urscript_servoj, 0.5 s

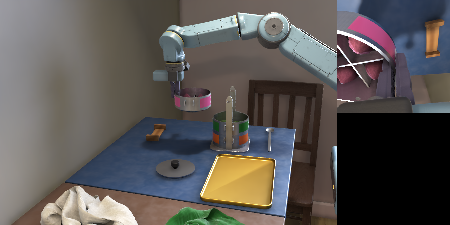R joints 13 52 31 54 -53 95 -113, 718 -8 204, 0 0 -100, 99 11 0, 3. Torso joints 465. Camera 290 1201 566, 34 -89 -32, -94 -34 -4
servoj([0.2321, 0.9078, 0.5452, 0.9390, -0.9330, 1.6609, -1.9750])
rq_move(244)
set_torso([0.465])

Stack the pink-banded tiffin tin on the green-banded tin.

servoj([0.4284, 0.6412, 0.5943, 1.2723, -0.8267, 1.5920, -1.9986])
rq_move(255)
